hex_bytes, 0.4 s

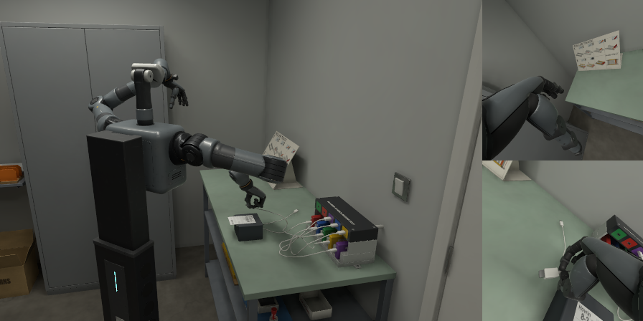R 72 727 1539, -8 100 4, 96 7 29, 0, tips 16 39 107, 24 51 109, 6 44 65, -13 42 58. L -328 283 1859, 0 100 0, -47 0 -88, 96, tips 17 13 122, 29 -106 123, 6 -107 125, -18 -107 121. Base. Camera 1668, 0 30 95, 100 -1 0

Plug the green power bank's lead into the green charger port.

72DA7C69779686BD31FFF80181A7F480080080080080D7F6800800800800800800800800800000800800800800800800800800800800800800800800800
